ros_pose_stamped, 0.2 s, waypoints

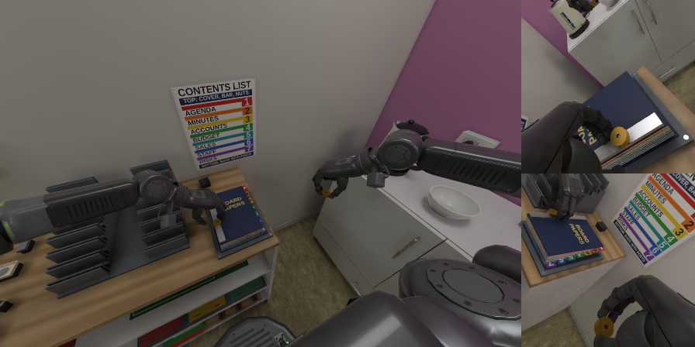R 319 -371 173, 0 0 -100, 87 50 0, 18, tips 14 29 125, 24 61 125, 7 63 125, -10 43 56, -22 42 51. L 435 -25 78, 0 0 -100, -4 100 0, 35, tips 15 -23 124, 24 -74 126, 6 -72 125, -10 -41 62, -21 -38 57. Base. Camera 77 -38 577, 67 -31 -67, -41 -91 1
right_pose: {position: {x: 0.3194, y: -0.3714, z: 0.1728}, orientation: {x: -0.501, y: -0.866, z: -0.001, w: 0.001}}
right_gripper: {position: 0.0184}
right_thumb: {thumb_x: 0.0142, thumb_y: 0.0287, thumb_z: 0.1247}
right_index: {index_x: 0.0240, index_y: 0.0611, index_z: 0.1254}
right_middle: {middle_x: 0.0069, middle_y: 0.0631, middle_z: 0.1250}
right_ring: {ring_x: -0.0104, ring_y: 0.0432, ring_z: 0.0563}
right_little: {little_x: -0.0220, little_y: 0.0419, little_z: 0.0509}
left_pose: {position: {x: 0.4348, y: -0.0251, z: 0.0782}, orientation: {x: 0.021, y: -1.000, z: 0.000, w: 0.001}}
left_gripper: {position: 0.0350}
left_thumb: {thumb_x: 0.0150, thumb_y: -0.0231, thumb_z: 0.1241}
left_index: {index_x: 0.0241, index_y: -0.0738, index_z: 0.1261}
left_middle: {middle_x: 0.0065, middle_y: -0.0724, middle_z: 0.1255}
left_ring: {ring_x: -0.0099, ring_y: -0.0406, ring_z: 0.0624}
left_little: {little_x: -0.0212, little_y: -0.0384, little_z: 0.0569}
base: {forward: 0.0000, left: 0.0000, turn_left: 0.000}

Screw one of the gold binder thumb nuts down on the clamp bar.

right_pose: {position: {x: 0.3193, y: -0.3706, z: 0.1737}, orientation: {x: -0.501, y: -0.865, z: -0.001, w: -0.002}}
right_gripper: {position: 0.0043}
right_thumb: {thumb_x: 0.0147, thumb_y: 0.0442, thumb_z: 0.1206}
right_index: {index_x: 0.0227, index_y: 0.0558, index_z: 0.1232}
right_middle: {middle_x: 0.0063, middle_y: 0.0541, middle_z: 0.1211}
right_ring: {ring_x: -0.0106, ring_y: 0.0435, ring_z: 0.0562}
right_little: {little_x: -0.0213, little_y: 0.0410, little_z: 0.0515}
left_pose: {position: {x: 0.4124, y: -0.0259, z: 0.0782}, orientation: {x: 0.022, y: -1.000, z: 0.000, w: 0.002}}
left_gripper: {position: 0.0328}
left_thumb: {thumb_x: 0.0152, thumb_y: -0.0233, thumb_z: 0.1242}
left_index: {index_x: 0.0240, index_y: -0.0707, index_z: 0.1257}
left_middle: {middle_x: 0.0064, middle_y: -0.0709, middle_z: 0.1251}
left_ring: {ring_x: -0.0099, ring_y: -0.0408, ring_z: 0.0636}
left_little: {little_x: -0.0207, little_y: -0.0379, little_z: 0.0571}
base: {forward: 0.0000, left: 0.0004, turn_left: 0.000}
